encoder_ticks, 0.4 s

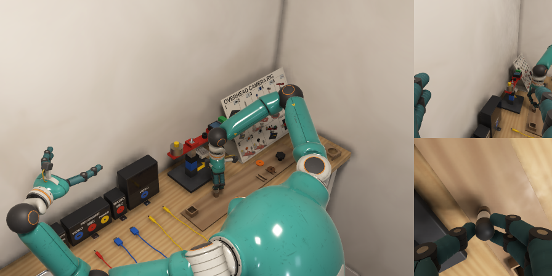R joints 108 65 -103 118 -83 66 100, 402 -182 74, 0 -1 -100, -87 49 0, 14, tips 0 -16 145, 12 16 147, -12 14 146. L joints 56 49 39 93 103 -97 62, 467 343 468, 50 -87 -7, -87 -49 -11, 126, tips 0 75 145, 12 -74 147, -12 -74 147. Torso joints 475. Base. Camera -445 738 1297, 55 -56 -62, -70 -71 2
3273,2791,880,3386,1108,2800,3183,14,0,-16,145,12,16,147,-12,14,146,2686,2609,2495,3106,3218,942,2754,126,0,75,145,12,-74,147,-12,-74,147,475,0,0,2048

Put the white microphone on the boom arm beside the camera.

3294,2805,896,3389,1136,2825,3169,0,0,-4,141,12,5,143,-12,6,143,2686,2608,2495,3106,3218,942,2754,126,0,75,145,12,-74,147,-12,-74,147,475,0,0,2048
